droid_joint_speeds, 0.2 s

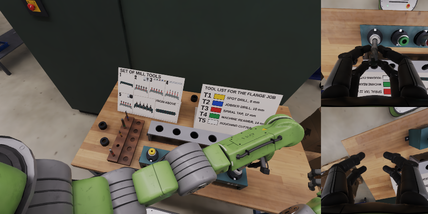R joints 52 -10 75 45 124 143 -1, 354 -544 239, 0 1 -100, 28 96 0, 40, tips 19 -28 147, 18 28 147, -18 28 146, -18 -28 146. L joints -56 36 45 12 38 -115 4, 405 -284 228, 0 0 -100, 0 100 0, 11, tips 19 13 146, 18 -14 147, -18 -4 146, -18 7 146. Torso joints 838. Base. Camera 107 11 878, 60 13 -79, 21 -98 0

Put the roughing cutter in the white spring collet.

[0.01, 0.02, -0.02, -0.01, 0.01, -0.01, 0.00, 0.68, 0.000, 0.000, 0.000, 0.000, 0.000, 0.000, 0.000, 0.000, 0.000, 0.000, 0.000, 0.000, 0.00, 0.03, -0.05, 0.00, -0.01, 0.02, -0.01, 1.00, 0.000, 0.000, 0.000, 0.000, 0.000, 0.000, 0.000, 0.000, 0.000, 0.000, 0.000, 0.000, 0.000, 0.000, 0.000, 0.00]
